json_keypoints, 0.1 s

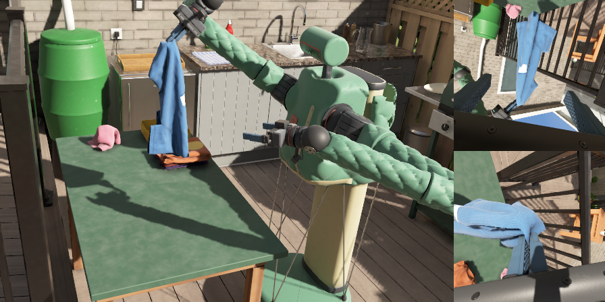R 708 -49 1471, 70 0 -71, 71 -1 70, 4. L 525 294 1250, 49 -86 -17, 87 49 2, 109. Base. Camera 1232 1521 1856, -40 -81 -44, -91 41 7
{"right": {"points": [624.0, -48.9, 1555.8, 699.8, -49.1, 1461.9, 717.2, -49.3, 1479.2]}, "left": {"points": [466.3, 396.8, 1270.4, 581.1, 326.0, 1251.2, 468.7, 262.2, 1249.2]}, "base": [0.0, 0.0, 0.000]}

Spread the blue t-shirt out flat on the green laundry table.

{"right": {"points": [612.2, -39.2, 1562.8, 690.8, -39.4, 1471.5, 704.8, -39.5, 1485.7]}, "left": {"points": [462.7, 396.5, 1268.3, 578.1, 326.0, 1251.4, 466.2, 261.3, 1251.8]}}
